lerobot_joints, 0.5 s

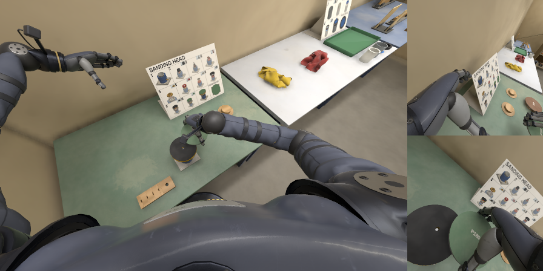R joints 40 28 -67 121 22 -81 48, 433 -12 148, 0 0 -100, 88 47 0, 96, tips 15 -21 119, 21 114 119, 4 113 122, -13 109 121, -28 106 101. L joints 66 54 -57 70 119 -62 4, 630 270 343, -19 -72 -66, -97 26 0, 96, tips 15 28 114, 21 -121 115, 4 -122 116, -12 -122 112, -28 -118 92. Torso joints 856. Base. Camera 116 -9 689, 48 -7 -87, -14 -99 0
{"right_j1.pos": 39.9, "right_j2.pos": 28.4, "right_j3.pos": -67.2, "right_j4.pos": 120.8, "right_j5.pos": 21.8, "right_j6.pos": -80.6, "right_j7.pos": 47.6, "right_grip.pos": 100, "right_thumb_x.pos": 15.2, "right_thumb_y.pos": -20.5, "right_thumb_z.pos": 118.7, "right_index_x.pos": 21.3, "right_index_y.pos": 114.4, "right_index_z.pos": 119.4, "right_middle_x.pos": 4.3, "right_middle_y.pos": 113.1, "right_middle_z.pos": 121.7, "right_ring_x.pos": -12.8, "right_ring_y.pos": 109.0, "right_ring_z.pos": 120.6, "right_little_x.pos": -28.5, "right_little_y.pos": 105.7, "right_little_z.pos": 101.4, "left_j1.pos": 66.4, "left_j2.pos": 54.5, "left_j3.pos": -56.5, "left_j4.pos": 70.1, "left_j5.pos": 119.2, "left_j6.pos": -61.9, "left_j7.pos": 3.6, "left_grip.pos": 100, "left_thumb_x.pos": 14.9, "left_thumb_y.pos": 27.6, "left_thumb_z.pos": 114.2, "left_index_x.pos": 21.1, "left_index_y.pos": -120.7, "left_index_z.pos": 114.7, "left_middle_x.pos": 4.1, "left_middle_y.pos": -121.9, "left_middle_z.pos": 115.8, "left_ring_x.pos": -12.3, "left_ring_y.pos": -122.0, "left_ring_z.pos": 112.1, "left_little_x.pos": -28.5, "left_little_y.pos": -117.7, "left_little_z.pos": 91.7, "t1.pos": 856.0, "forward.pos": 0.0, "left.pos": 0.0, "turn_left.pos": 0.0}

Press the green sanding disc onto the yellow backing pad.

{"right_j1.pos": 37.9, "right_j2.pos": 17.3, "right_j3.pos": -73.2, "right_j4.pos": 123.6, "right_j5.pos": 13.0, "right_j6.pos": -93.0, "right_j7.pos": 55.2, "right_grip.pos": 100, "right_thumb_x.pos": 12.2, "right_thumb_y.pos": -10.6, "right_thumb_z.pos": 120.7, "right_index_x.pos": 19.3, "right_index_y.pos": 99.4, "right_index_z.pos": 124.5, "right_middle_x.pos": 5.1, "right_middle_y.pos": 106.1, "right_middle_z.pos": 123.3, "right_ring_x.pos": -11.8, "right_ring_y.pos": 102.9, "right_ring_z.pos": 122.7, "right_little_x.pos": -28.5, "right_little_y.pos": 105.7, "right_little_z.pos": 101.5, "left_j1.pos": 66.5, "left_j2.pos": 54.5, "left_j3.pos": -56.5, "left_j4.pos": 70.1, "left_j5.pos": 119.2, "left_j6.pos": -61.9, "left_j7.pos": 3.7, "left_grip.pos": 100, "left_thumb_x.pos": 15.6, "left_thumb_y.pos": 27.2, "left_thumb_z.pos": 113.8, "left_index_x.pos": 21.1, "left_index_y.pos": -121.5, "left_index_z.pos": 114.1, "left_middle_x.pos": 4.1, "left_middle_y.pos": -121.9, "left_middle_z.pos": 115.9, "left_ring_x.pos": -12.4, "left_ring_y.pos": -122.1, "left_ring_z.pos": 112.1, "left_little_x.pos": -28.7, "left_little_y.pos": -117.9, "left_little_z.pos": 91.8, "t1.pos": 855.2, "forward.pos": 0.0, "left.pos": 0.0, "turn_left.pos": 0.0}
